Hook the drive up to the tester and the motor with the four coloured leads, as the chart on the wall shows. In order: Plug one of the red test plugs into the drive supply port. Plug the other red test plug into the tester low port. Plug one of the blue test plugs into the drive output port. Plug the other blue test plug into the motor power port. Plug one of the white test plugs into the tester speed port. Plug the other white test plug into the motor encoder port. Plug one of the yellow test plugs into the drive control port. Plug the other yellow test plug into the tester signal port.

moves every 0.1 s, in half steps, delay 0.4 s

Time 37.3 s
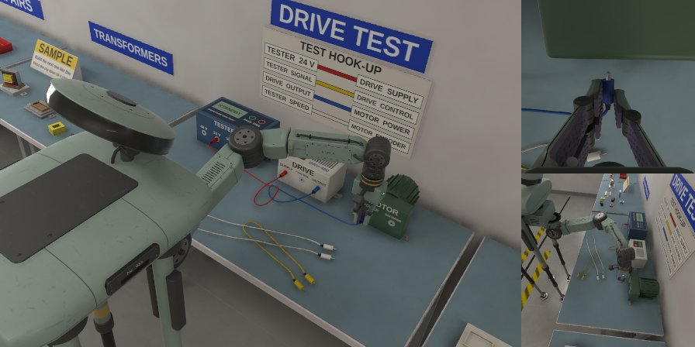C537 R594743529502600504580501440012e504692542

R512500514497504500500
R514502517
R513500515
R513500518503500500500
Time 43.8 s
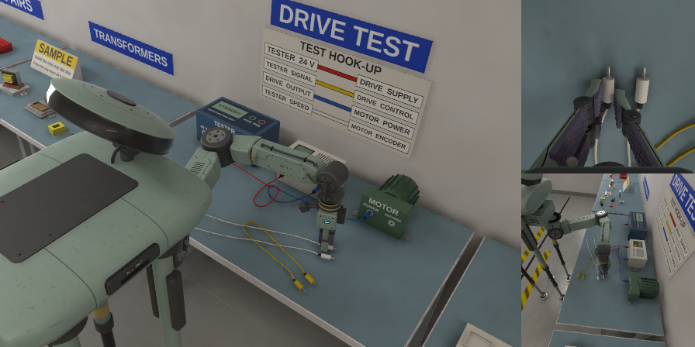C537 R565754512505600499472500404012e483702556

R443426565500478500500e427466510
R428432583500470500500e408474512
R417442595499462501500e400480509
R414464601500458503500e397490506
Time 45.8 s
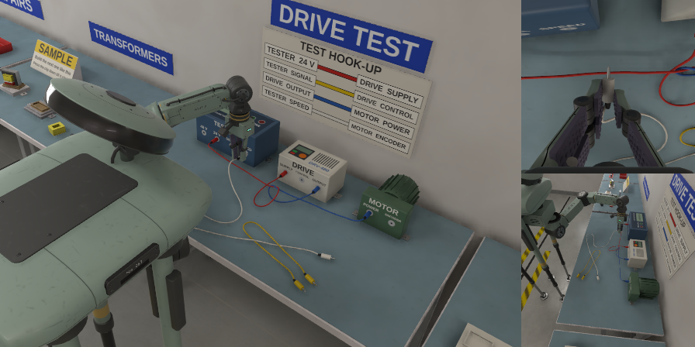C537 R496736595504600503576499435012e417695551

hold
hold
hold
R506500506
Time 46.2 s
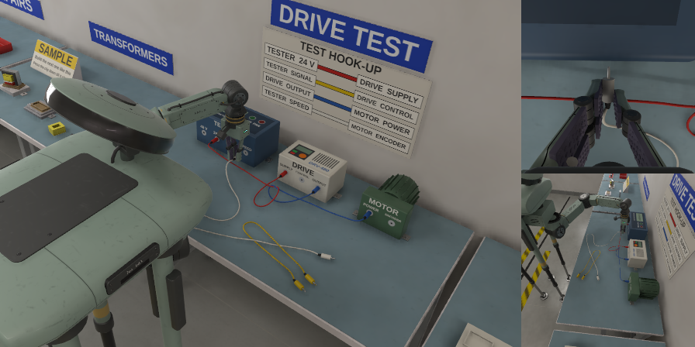C537 R495743604503600504580500440012e419699553

R512500514500498500500
R514500517
R513500515
R513500518
R515500520501500499500e520494505
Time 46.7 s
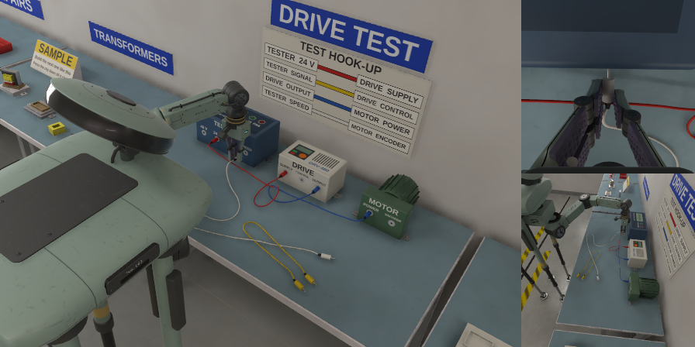C537 R496743604503600504580500440012e420699554

R517500522504500499500
R516500521506500497500
R515500520
R512500514
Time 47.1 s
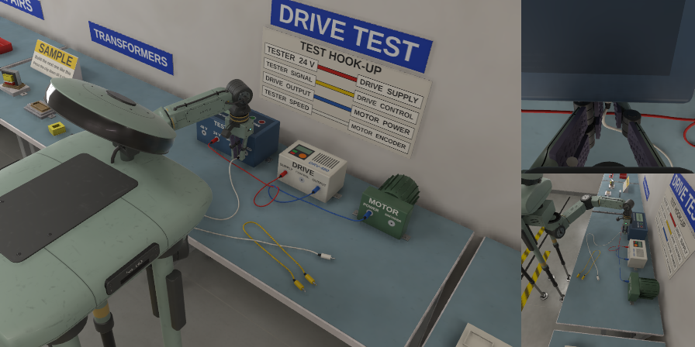C537 R499743607503600503581500441012e424699555

R506500508
R501500501503500497500
R500498500
R499498499
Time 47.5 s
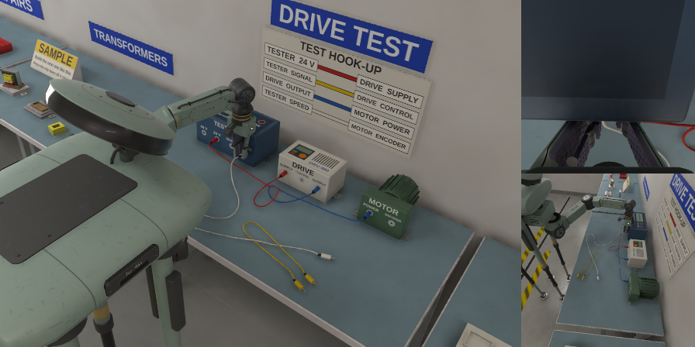C537 R500744609502600503581500441012e426698556

hold
R500498497500500500500
hold
hold
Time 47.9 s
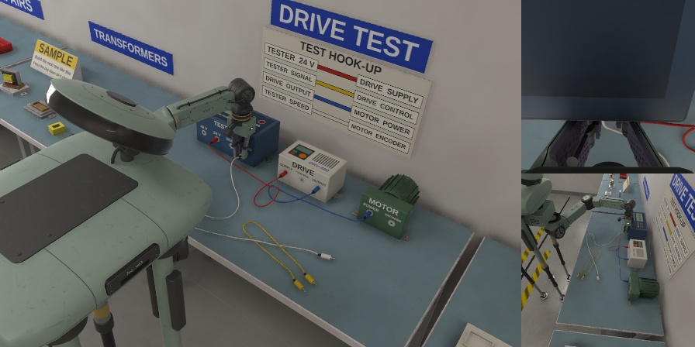C537 R500744609503600504581500441012e425699555

R499498499500500500510
hold
hold
hold
R499496496500500500511
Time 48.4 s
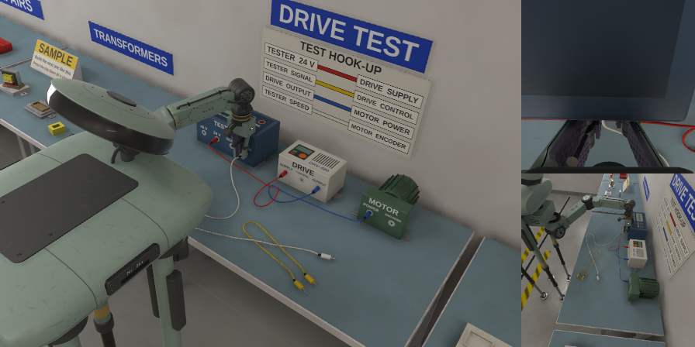C537 R500744609503600504581500441014e425699555

R494488489
R494476472500502500500
R496466446500506500500
R511464419500514500500e478474485
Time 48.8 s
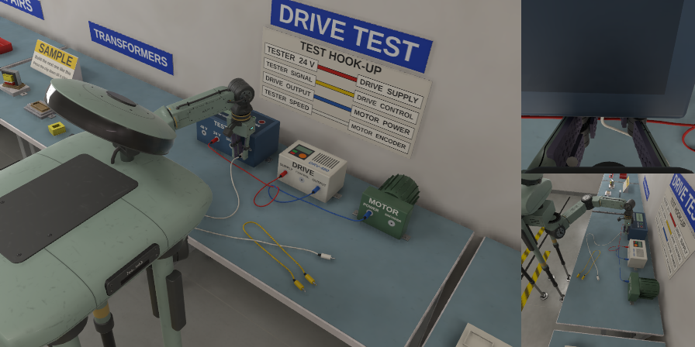C537 R499743608503600504581500441026e425698555

R532472400499522501500e488476489
R555484391499532501500e507486498
R569494388499538499500e521494507
R576498387499540499500e536496512
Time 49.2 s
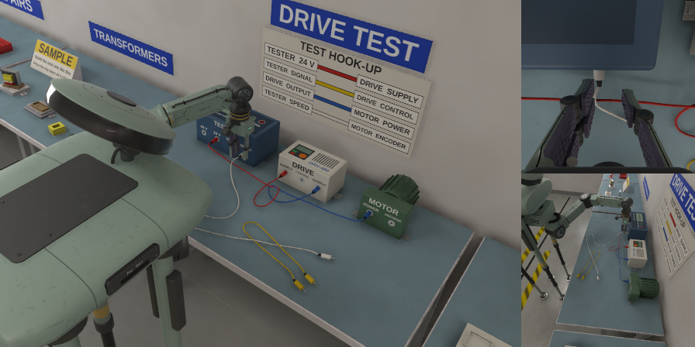C537 R499737598503600504578500437034e420695553

R580500385497542500500e548496516
R580502385499542501500e560496519
R580500385499542499500e567494517
R577500388499542499500e572494514
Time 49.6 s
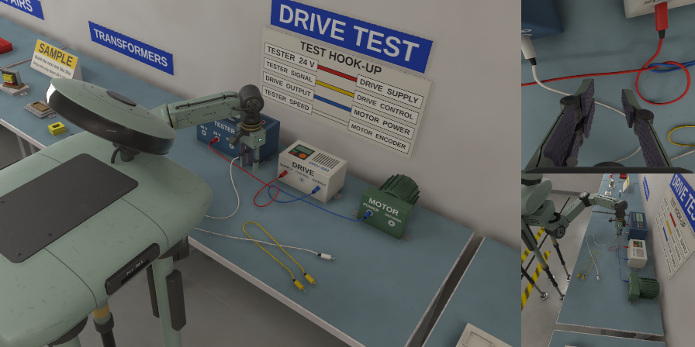C537 R512735575504600504560500420034e423693553

R577500385499542499500e582494513
R577500388499542499500e591494510
R577500385499542499500e598494505
R577502388499540499500e605494498
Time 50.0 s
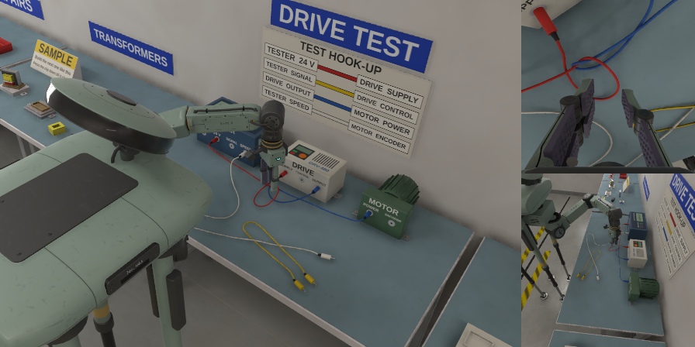C537 R528735552505600502534501406034e437691557

R577506388500540500500e609492491
R574514391499540499500e607500487
R569528397499538499500e602510484
R559540415499532499500e587518484
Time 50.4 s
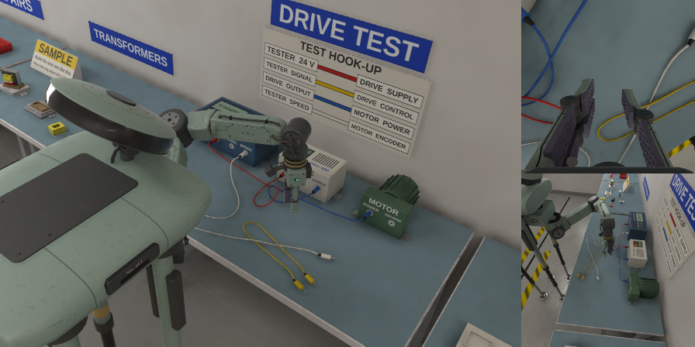C537 R544735528505600501504500400034e457689557

R543546438499522499500e565520487
R525542463499514499500
R511530486
R503516497
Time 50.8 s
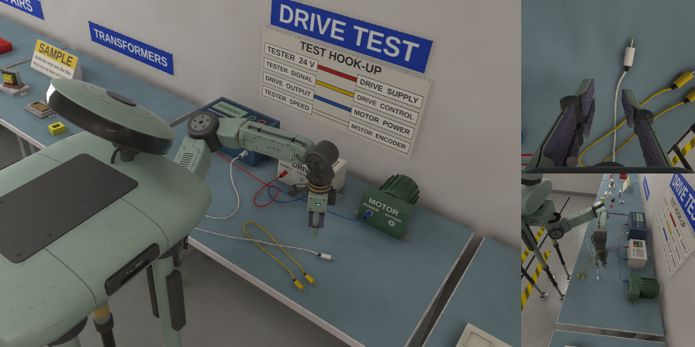C537 R559740507505600499478500403034e479690554

R500506500
hold
hold
R500510500500500500490
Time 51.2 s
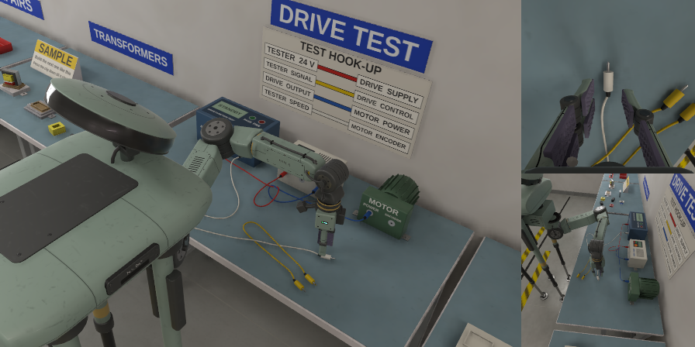C537 R562747502505600498471500404034e484694553

R501522499
R501530499
R501530501
R500524500
R500516500
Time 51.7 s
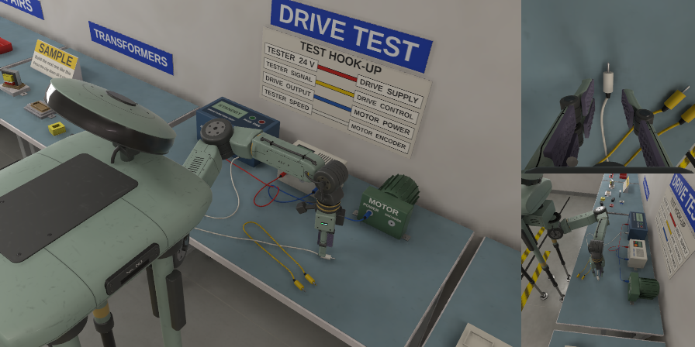C537 R562748502505600498472500404030e484695554

R500508500
hold
R500502500500500500476
hold
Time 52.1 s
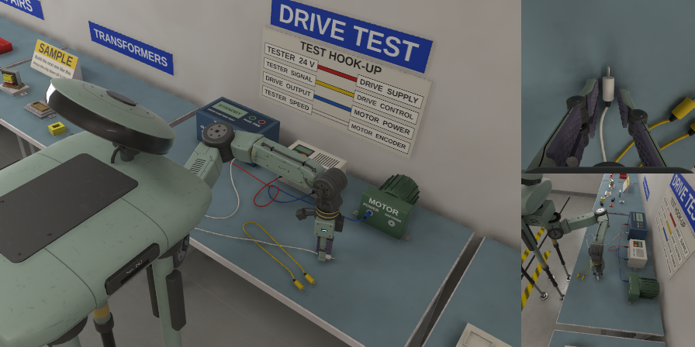C537 R562754502505600498472500404024e485698554

hold
hold
hold
hold
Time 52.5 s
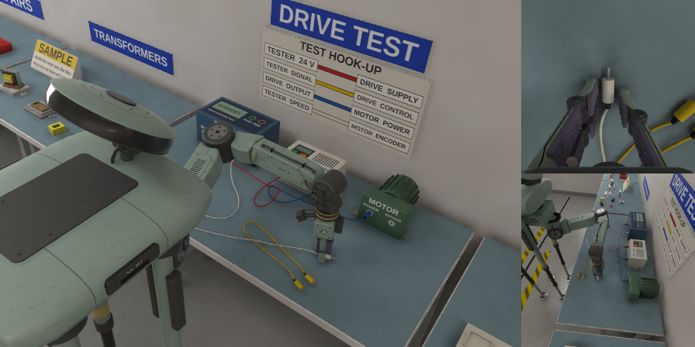C537 R562754502505600499472500404020e485698554

hold
hold
hold
hold
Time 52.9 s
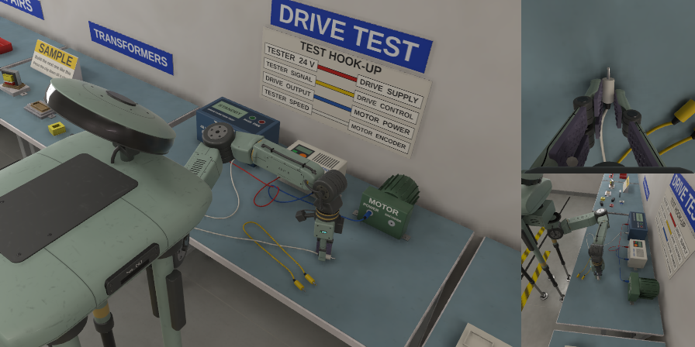C537 R562754502505600499472500404013e485698554

R500486500
R500470500e500482494
R509450503500494500500e504472490
R521436507500488500500e512464484
R544428509500472500500e526458475
R561432514500456500500e540458467
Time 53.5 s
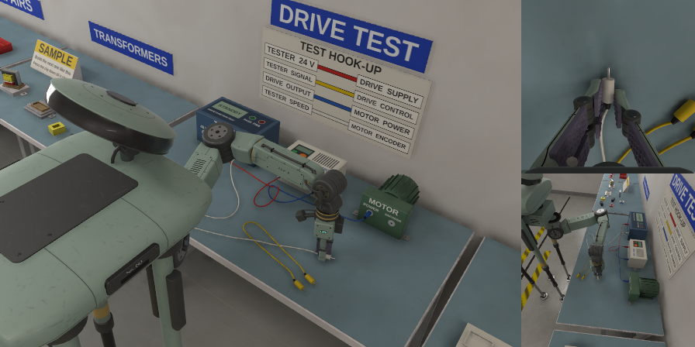C537 R562753502505600498472500404012e485696554

R578442517500436500500e553460457
R588458521500424500500e561472454
R594482521501418499500e574504458
R594502524501418499500
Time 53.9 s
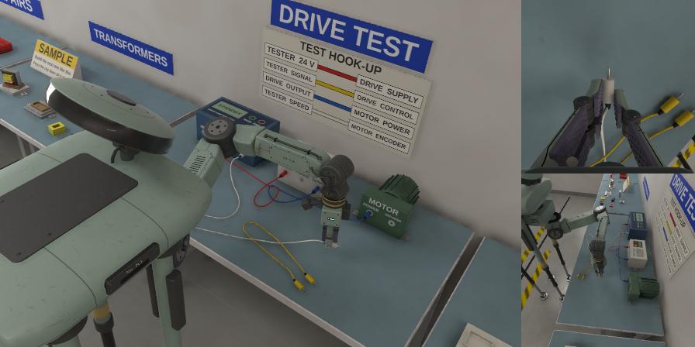C537 R568739503505600499486500401012e489688549

R597522529501420499500
R593534536501428499500
R578544537501444499500
R560548536501462499500
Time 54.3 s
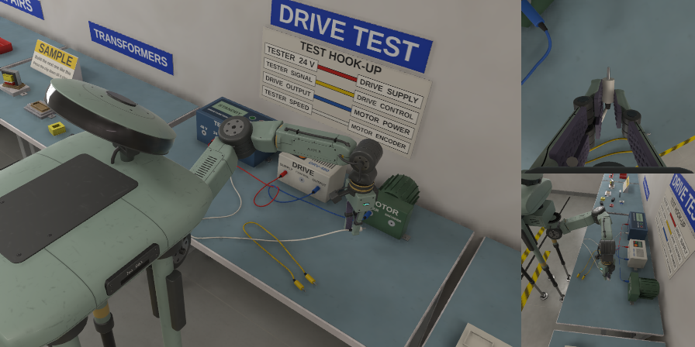C537 R587732508504600501539500408012e504687540

R537538525501480499500e524514481
R519526515501492499500e511508491
R507512507
hold
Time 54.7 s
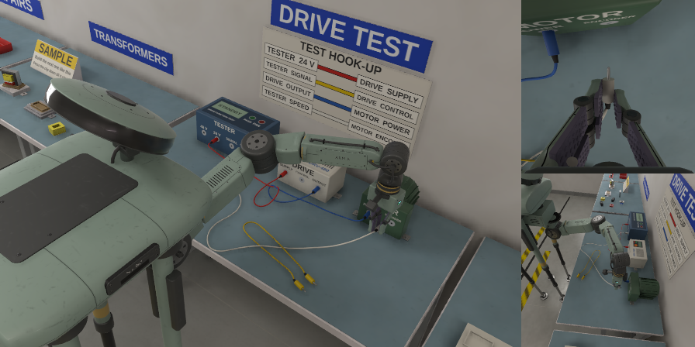C537 R604739515502600503576500435012e517692531

hold
hold
R504500507
R512500514500498500500
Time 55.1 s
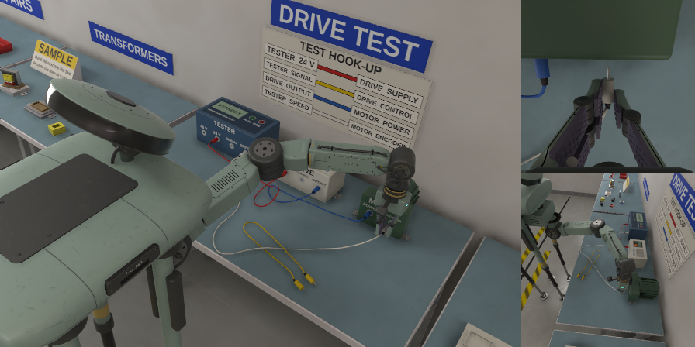C537 R608743517503600503580500440012e518693530

R513502518
R512502517
R513500518501500499500
R515500520504500499500
R517500522
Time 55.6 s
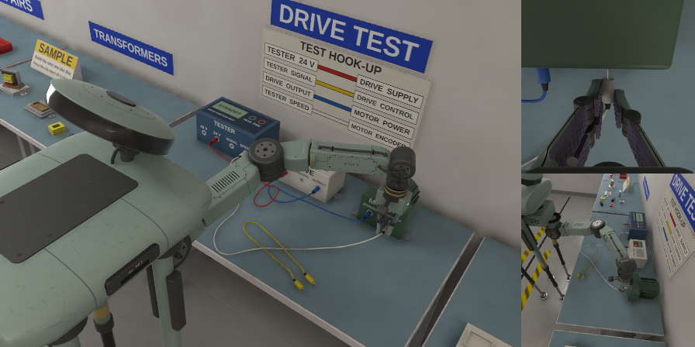C537 R610743519503600503581500441012e519694529

R517500522504500496500
R516500521
hold
R506500508
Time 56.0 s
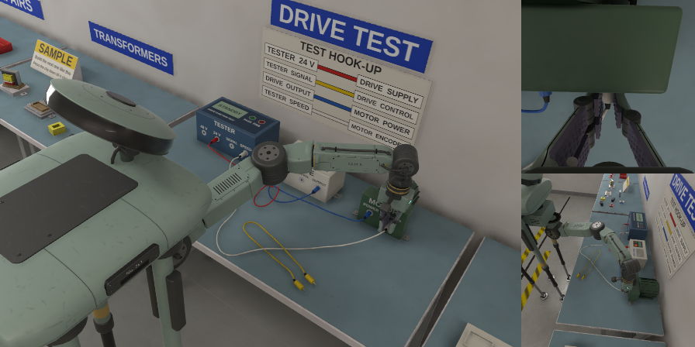C537 R612744522502600504580501441012e522695526

R501500501503500497500
R500498500501500499500
R499498499500500500500
hold
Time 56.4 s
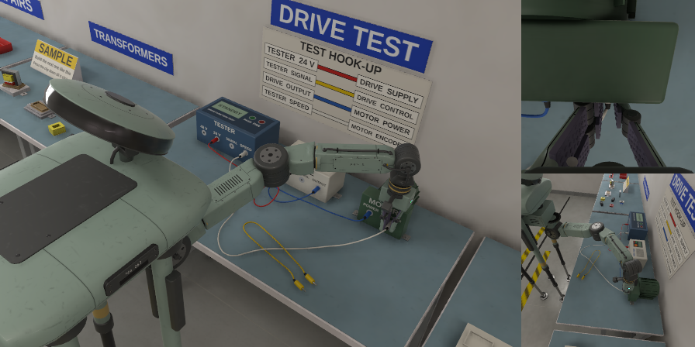C537 R612744523502600504580501441012e522696526

hold
R499498499500500500511
hold
hold
hold
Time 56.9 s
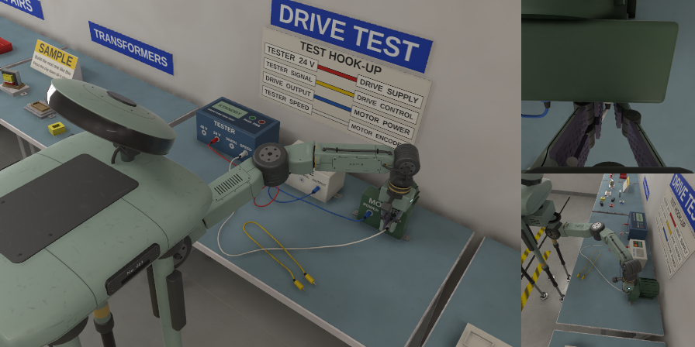C537 R612744523503600504580500441012e521696527

R499496499500500500510
R494488494
R484476485500504500500
R467466471500512500500e473472519
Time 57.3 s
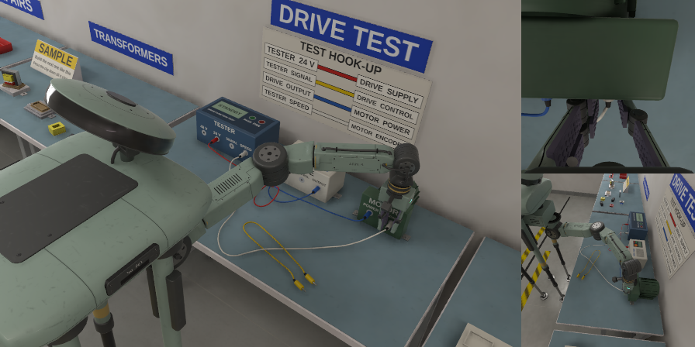C537 R612743523503600504580500441024e521695527

R448464461500528500500e458466532
R431470450499546501500e446472542
R418484446499562501500e440482548
R414494445499576501500e440494548
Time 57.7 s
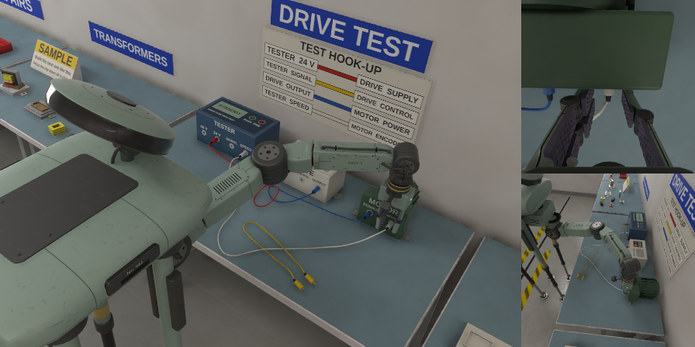C537 R610740520503600504579500439034e518692529

R414498448499580501500e448502542
R411500445499584501500e450508541
R410500444499584501500e455512535
R410502444499586501500e461518532
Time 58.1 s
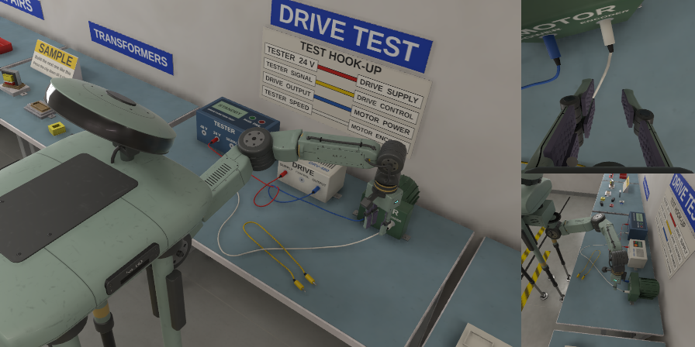C537 R595735510505600503553500415034e506688538

R411502445499586501500e465518528
R411506445499586501500e472522523
R417516448500580503500e481530520
R420528451500576503500e486538520
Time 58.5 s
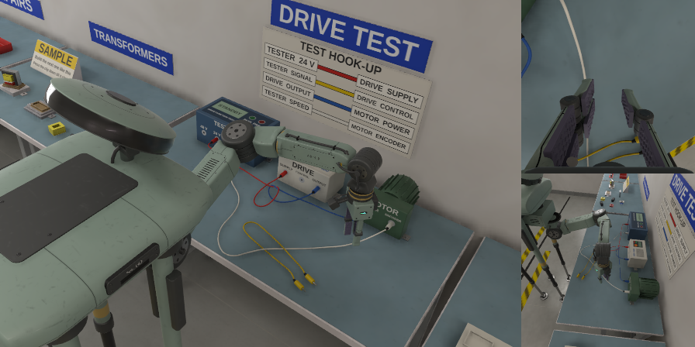C537 R577735499506600501497501400034e496690546

R431540459497564503500e490540516
R450546468497548503500
R469542481499530501500
R486530492499514501500
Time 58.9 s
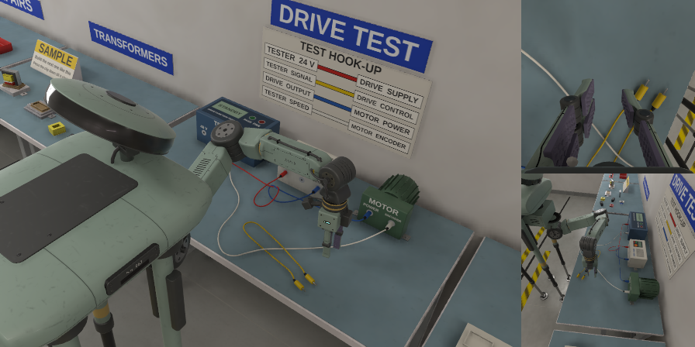C537 R559737488505600498441501419034e491695551

R497516497499504501500
hold
hold
R500500500
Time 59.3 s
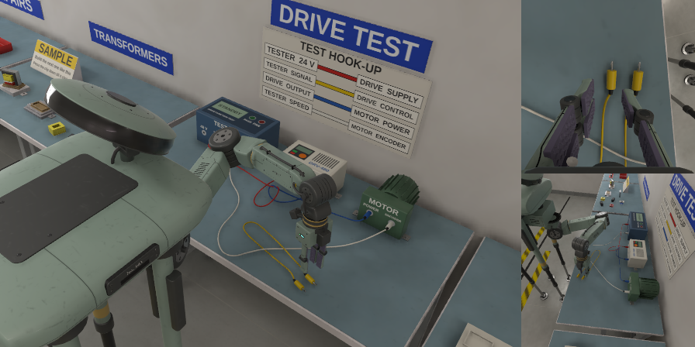C537 R549746482504600496420501440034e490702553

hold
R500506500500500500490
R500514500
R501524499
R501530499
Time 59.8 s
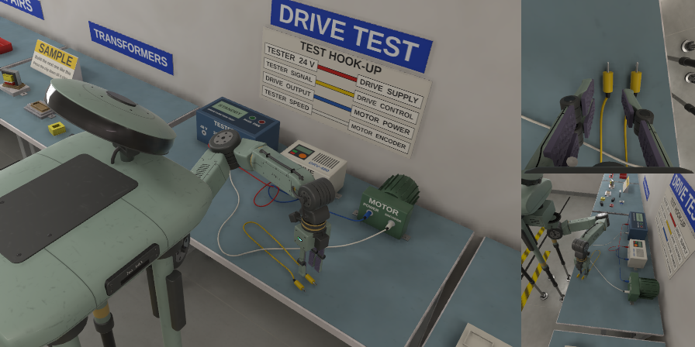C537 R549747482503600495419500441034e491702553

R500528500
R500520500
R500510500
hold
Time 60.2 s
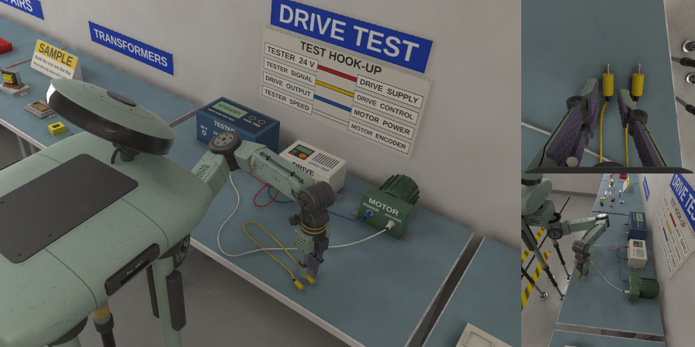C537 R550751482503600495419500441024e491705553

R500502500
R500500500500500500476
hold
hold
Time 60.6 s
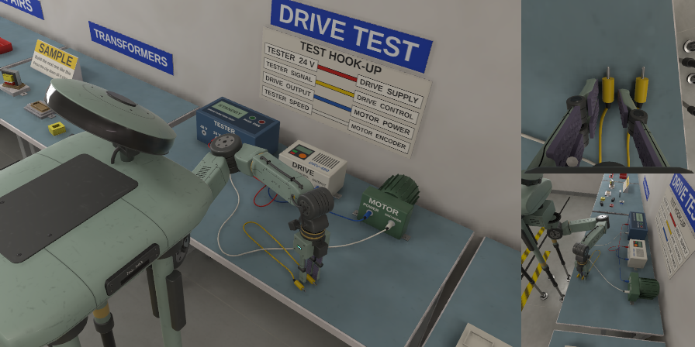C537 R550754482503600495419500441024e491706554

hold
hold
hold
hold
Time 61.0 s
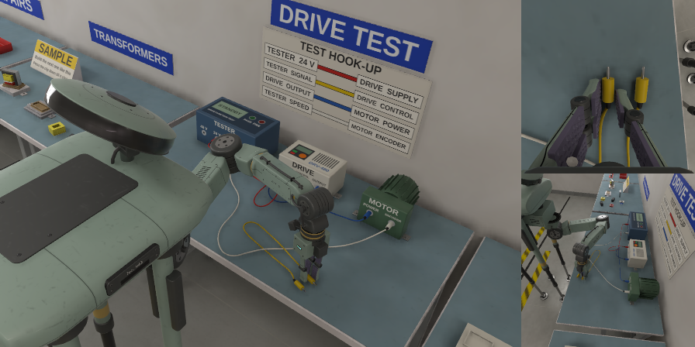C537 R550754482503600495419500441013e491706554

hold
R500486500
R499468501500498500500e497476497
R497448511501494499500
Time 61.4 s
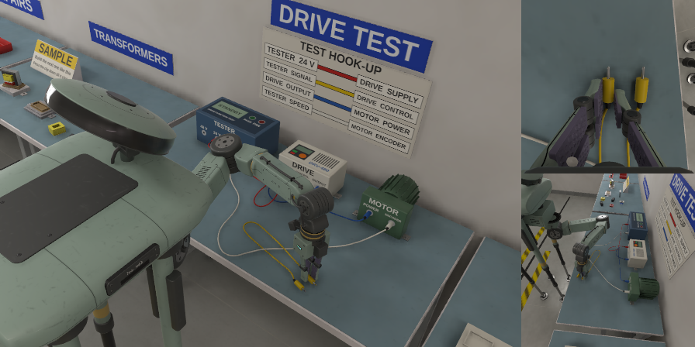C537 R550754482503600495419500441012e491706554

R496434527500488500500
R493428554500472500500
R489430581500454500500
R485438602500436500500e418462516
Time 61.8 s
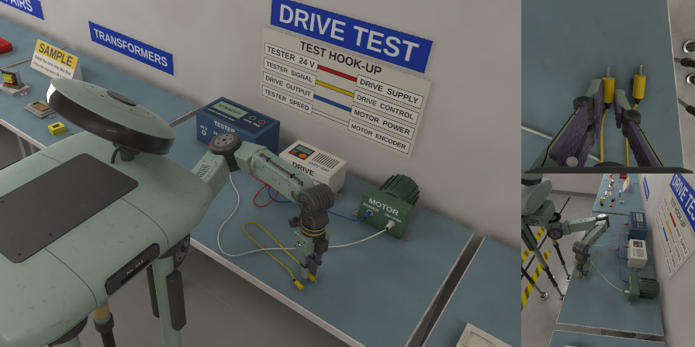C537 R549748483504600496420500440012e490702553

R485448616501422501500e413460513
R484470621501416501500e414468509
R483488622501414501500e418480507
R483500622500414500500e427488504
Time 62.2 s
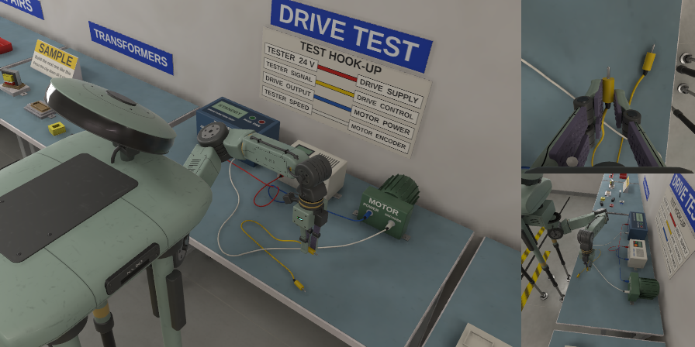C537 R547734498505600496442500418012e477696556

R484500621500416500500e436488500
R484504623503414500500e443488498
R485512622503416500500e456490497
R491528625503418500500e467498499
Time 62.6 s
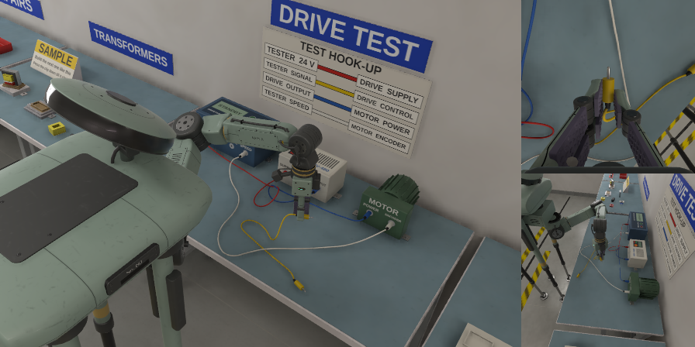C537 R544730523505600499500499400012e460691558

R499542619500428500500e484508502
R508550605500442500500
R511550578503462500500
R511538546503480500500
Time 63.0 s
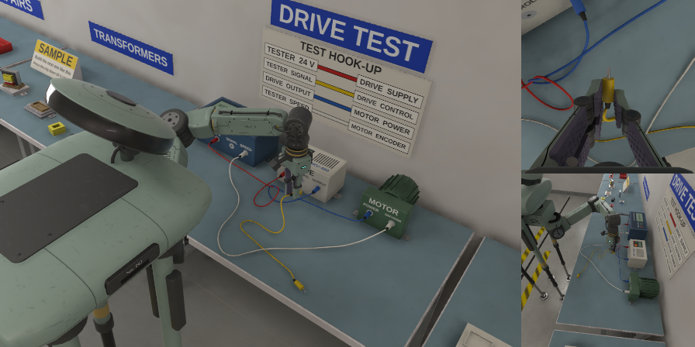C537 R541732549504600503557500418012e450690558

R509526522
R506512506501500499500
hold
hold
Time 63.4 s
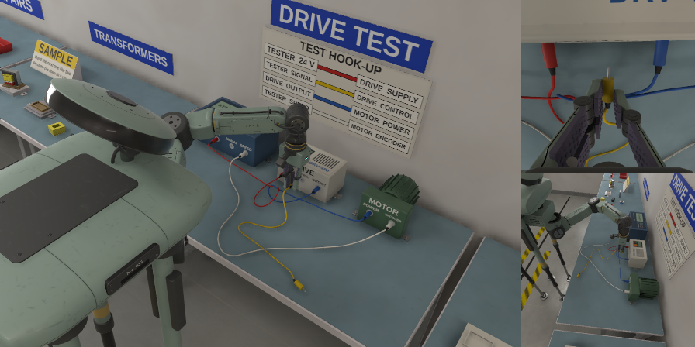C537 R542742566503600504580500440012e451694559

hold
hold
R507498507499498501500
R513498512497498503500
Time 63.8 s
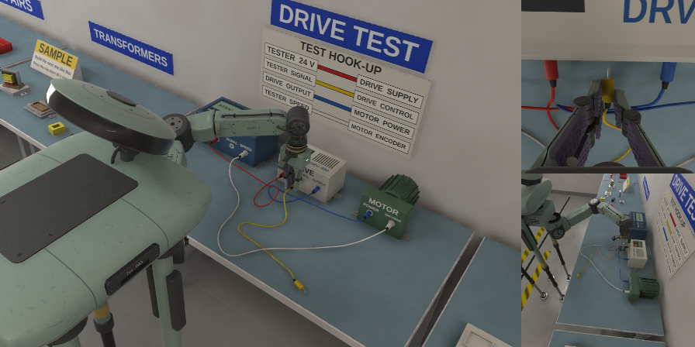C537 R543743567503600505580500440012e452695559

R513498515
R513500515
R513500518501500499500
R515500520503500497500e511498500
R516500521e510494498
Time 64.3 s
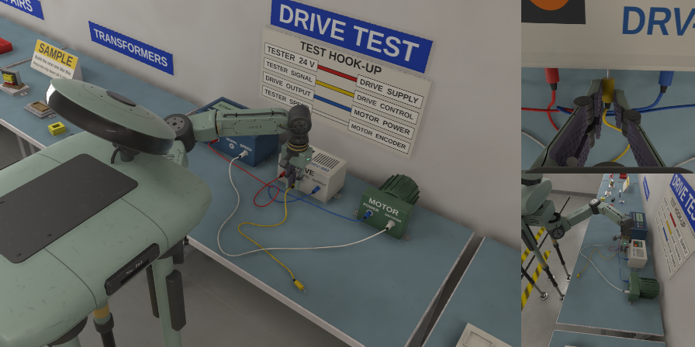C537 R545743569502600503581500441012e455695559

R516500521504500496500
R515500520
hold
R506498508
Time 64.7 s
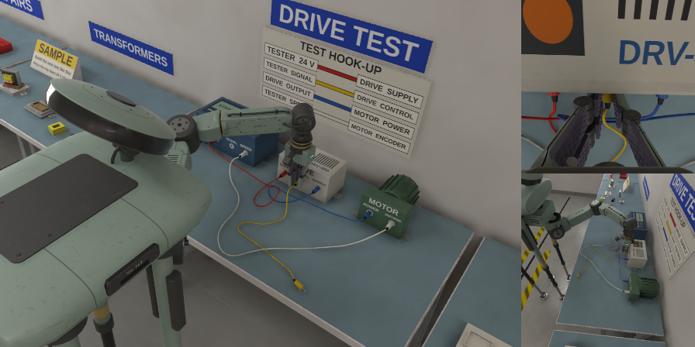C537 R547743572502600503581500441012e457695559

R501498501503498497500
R499498499
R499498499500500500500
hold
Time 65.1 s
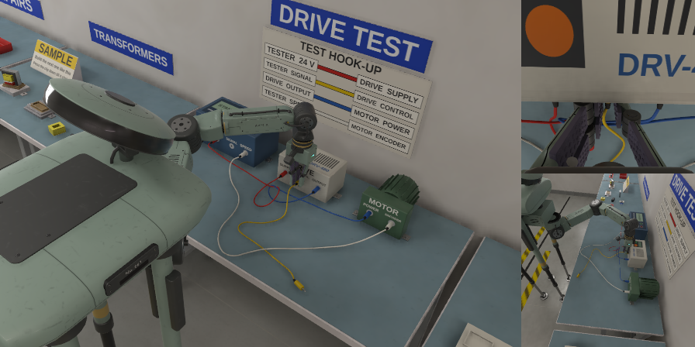C537 R547743572502600503580500441012e457695559

hold
R499498499500500500511
hold
hold
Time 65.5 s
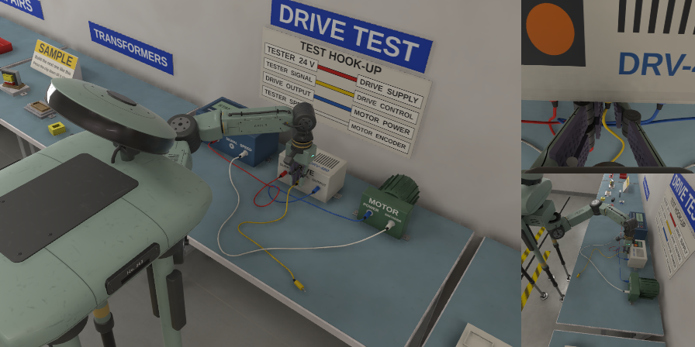C537 R547743572502600503581500441012e457695559

hold
R500500500500500500511
R499492496
R494482486
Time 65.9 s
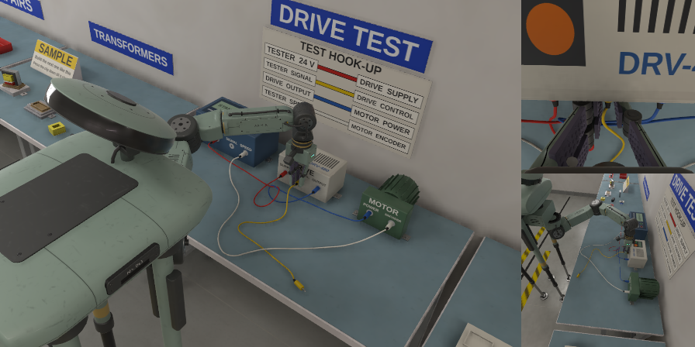C537 R547743572502600503581500441020e457695559

R488470463500508500500
R485464438500520500500
R486470408500538500500e484480493
R491480386500554500500e491484495
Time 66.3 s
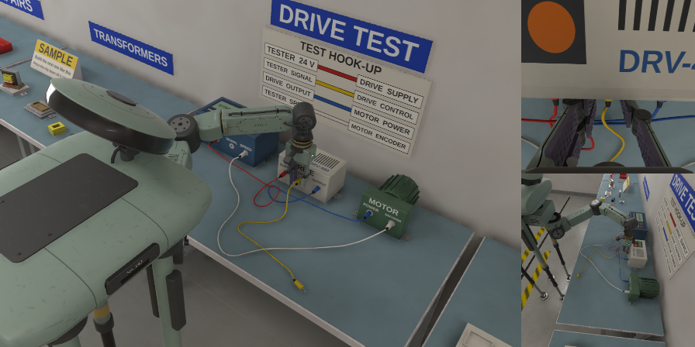C537 R547742572502600503581500441034e456694559

R493490374500568500500
R495496367500578500500
R496502366499582501500e530512504
R497502364499584501500e540510502
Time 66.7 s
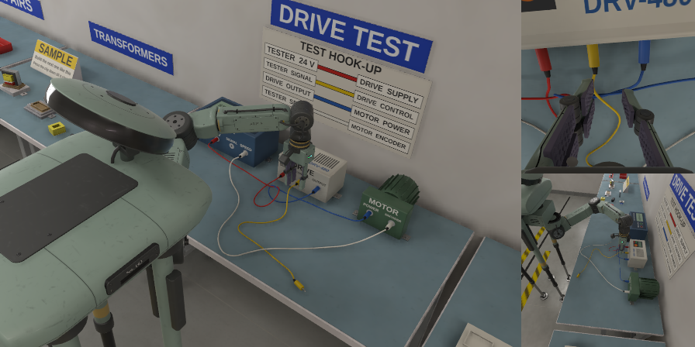C537 R544736557503600503568500427034e453691558

R499500360497586500500e554510499
R497500364497584500500e564512497
R496504366497582500500e576514493
R496510366499582501500e587514487
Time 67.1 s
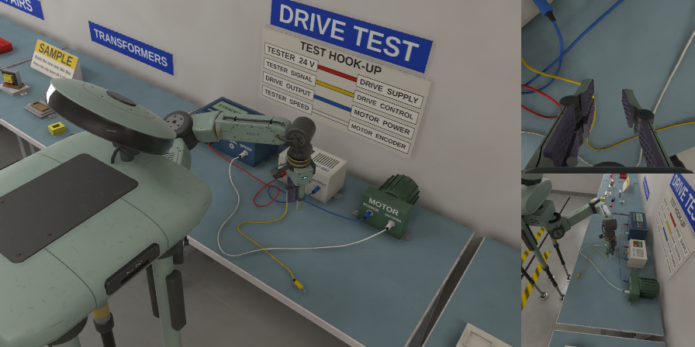C537 R543735529505600502519501402034e458692558

R496522369497580500500e590516481
R498534384497570500500
R498544410497554500500
R500546436499540501500
